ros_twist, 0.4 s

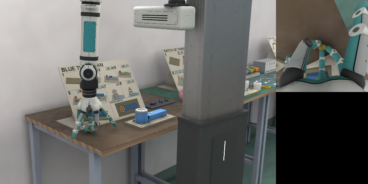R 268 363 16, 0 0 -100, 99 10 0, 19, tips 0 -16 147, 106 -34 135, 10 15 147, -11 15 146, -106 -35 135. Base. Camera -951 1024 518, 78 -58 -24, -60 -80 1

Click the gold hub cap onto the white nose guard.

twist: {linear: {x: -0.008, y: -0.058, z: 0.114}, angular: {x: 0.00, y: 0.00, z: 0.00}}
gripper: {position: 0.005}
thumb: {thumb_x: 0.000, thumb_y: 0.000, thumb_z: 0.000}
index: {index_x: -0.008, index_y: 0.003, index_z: 0.006}
middle: {middle_x: 0.000, middle_y: 0.000, middle_z: 0.000}
ring: {ring_x: 0.000, ring_y: 0.000, ring_z: 0.000}
little: {little_x: 0.017, little_y: 0.006, little_z: 0.011}
cmd_vel: {linear: {x: 0.000, y: 0.000}, angular: {z: 0.000}}
